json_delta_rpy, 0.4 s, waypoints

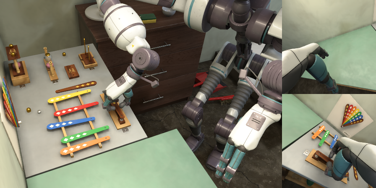R 684 -234 38, -2 -9 -100, 87 -49 2, 6, tips 24 39 133, 26 76 136, 9 55 85. L 772 273 250, 0 0 -100, -100 0 0, 119, tips 22 14 152, 30 -130 154, 6 -130 154. Base. Camera 1324 327 920, -60 -41 -68, -60 80 5

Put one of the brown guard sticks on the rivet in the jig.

{"right": {"position": {"x": 0.0, "y": 0.0, "z": -9.9}, "rotation": {"roll": 0.0, "pitch": -0.1, "yaw": 0.0}, "grip": 0.00, "thumb": {"thumb_x": 0.2, "thumb_y": 3.1, "thumb_z": -1.1}, "index": {"index_x": 0.5, "index_y": -3.0, "index_z": -1.2}, "middle": {"middle_x": 0.0, "middle_y": -0.3, "middle_z": -0.7}}, "left": {"position": {"x": 0.1, "y": 0.0, "z": -0.1}}, "base": {"forward": 0.0, "left": -0.2, "turn_left": 0.0}}
